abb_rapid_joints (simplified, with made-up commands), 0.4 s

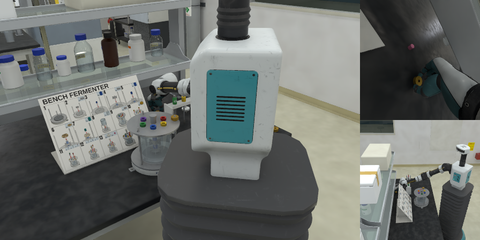R joints 19 50 42 42 -38 -12, 382 -746 18, -9 -21 -97, 91 -42 0, 13, tips 15 27 124, 15 65 125, 6 43 73, -10 40 65, -21 39 59. Torso joints 448. Base. Camera -28 628 710, 18 -87 -46, -98 -19 -4
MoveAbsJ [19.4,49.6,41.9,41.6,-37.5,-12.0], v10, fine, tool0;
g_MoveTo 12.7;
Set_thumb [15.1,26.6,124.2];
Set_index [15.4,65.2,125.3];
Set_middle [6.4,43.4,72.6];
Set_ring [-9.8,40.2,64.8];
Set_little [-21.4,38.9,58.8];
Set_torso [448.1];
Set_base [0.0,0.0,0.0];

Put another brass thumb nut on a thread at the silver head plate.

MoveAbsJ [14.6,52.2,49.3,41.8,-40.1,-6.5], v80, fine, tool0;
g_MoveTo 0.0;
Set_thumb [16.0,43.7,119.6];
Set_index [18.0,48.0,120.2];
Set_middle [6.4,43.5,68.4];
Set_ring [-9.8,40.2,60.5];
Set_little [-20.0,39.9,54.3];
Set_base [-0.2,-0.1,0.0];
